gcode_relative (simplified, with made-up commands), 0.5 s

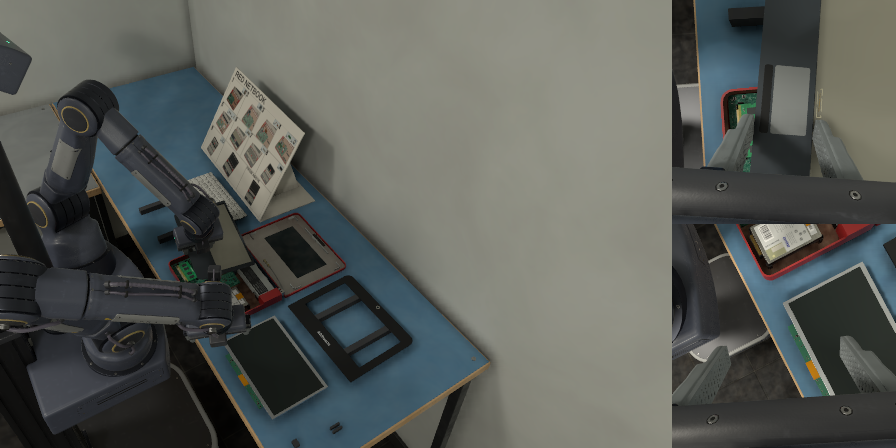R 235 -307 157, 16 38 -91, 93 -37 0, 100. L 323 13 91, 8 46 -89, 99 -16 0, 53. Base. Camera -8 -1016 1160, 44 58 -68, 83 -56 5

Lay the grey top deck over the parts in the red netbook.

T2 G91 G1 X-37.8 Y-94.0 Z-23.3 A0.1 B0.3 C8.4 S43.6
